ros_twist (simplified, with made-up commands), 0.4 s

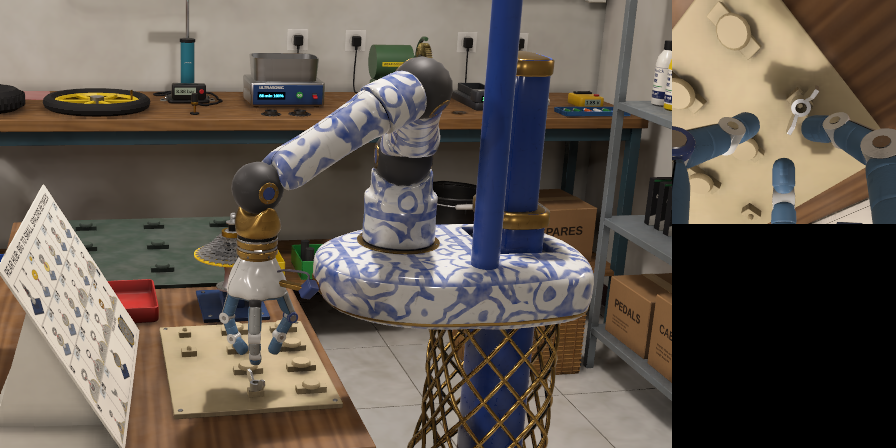R 397 401 67, -1 -1 -100, 95 31 -1, 35, tips 0 -29 146, 20 12 146, -21 12 146. Base. Camera 624 1814 689, -23 -93 -28, -97 22 4

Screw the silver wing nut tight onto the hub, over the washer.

twist: {linear: {x: 0.000, y: 0.037, z: -0.018}, angular: {x: 0.00, y: 0.01, z: 0.09}}
gripper: {position: 0.038}
thumb: {thumb_x: 0.000, thumb_y: 0.000, thumb_z: 0.000}
index: {index_x: 0.006, index_y: 0.004, index_z: 0.003}
middle: {middle_x: -0.008, middle_y: 0.006, middle_z: 0.003}
cmd_vel: {linear: {x: 0.000, y: 0.000}, angular: {z: 0.000}}
